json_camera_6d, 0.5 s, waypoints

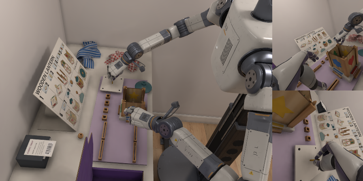R -135 -66 1339, -32 46 83, -73 44 -53, 0, tips 15 41 124, 17 55 125, 6 44 69, -10 40 61, -20 38 55. L 3 126 1040, -23 30 93, 83 55 3, 82, tips 15 2 124, 24 -95 125, 7 -95 125, -10 -40 66, -21 -39 60. Base. Camera 997, 8 -69 -72
{"right": {"position": [-0.135, -0.066, 1.339], "rotation": [0.603, 0.774, -0.194, -0.729, 0.437, -0.527], "gripper": 0.000, "thumb": [0.015, 0.041, 0.124], "index": [0.017, 0.055, 0.125], "middle": [0.006, 0.044, 0.069], "ring": [-0.010, 0.040, 0.061], "little": [-0.020, 0.038, 0.055]}, "left": {"position": [0.003, 0.126, 1.040], "rotation": [0.505, -0.778, 0.375, 0.832, 0.554, 0.028], "gripper": 0.082, "thumb": [0.015, 0.002, 0.124], "index": [0.024, -0.095, 0.125], "middle": [0.007, -0.095, 0.125], "ring": [-0.010, -0.040, 0.066], "little": [-0.021, -0.039, 0.060]}, "base": [0.000, 0.000, 0.000]}

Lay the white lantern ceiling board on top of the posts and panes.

{"right": {"position": [-0.133, -0.083, 1.322], "rotation": [0.603, 0.774, -0.193, -0.729, 0.437, -0.527], "gripper": 0.000, "thumb": [0.017, 0.057, 0.118], "index": [0.019, 0.041, 0.119], "middle": [0.006, 0.043, 0.069], "ring": [-0.010, 0.040, 0.062], "little": [-0.020, 0.039, 0.055]}, "left": {"position": [0.003, 0.126, 1.040], "rotation": [0.505, -0.778, 0.375, 0.832, 0.554, 0.028], "gripper": 0.082, "thumb": [0.015, 0.002, 0.124], "index": [0.024, -0.095, 0.125], "middle": [0.007, -0.095, 0.125], "ring": [-0.010, -0.040, 0.065], "little": [-0.021, -0.039, 0.059]}, "base": [0.000, 0.000, 0.000]}
